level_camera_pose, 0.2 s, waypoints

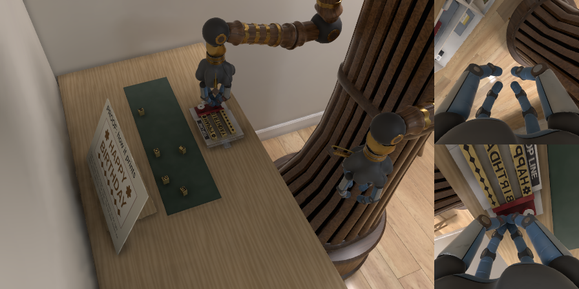R -2 982 992, -1 100 0, -71 -1 70, 4, tips 0 -11 179, 13 -1 180, 2 12 180, -13 2 180. L 421 1009 636, 0 100 0, -41 0 91, 34, tips 0 27 179, 27 0 179, 0 -27 178, -27 0 179. Base. Camera 1844, 0 78 63, 100 0 0
R499746498499600500429499570004t500500500i500500500m500500500r500500500 L605752409500600500459500591034t500500500i500500500m500500500r500500500 B500500500

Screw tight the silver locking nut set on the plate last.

R500747498500600500456500590000t500530478i457501465m498458465r543498464 Lm500499500r500500499
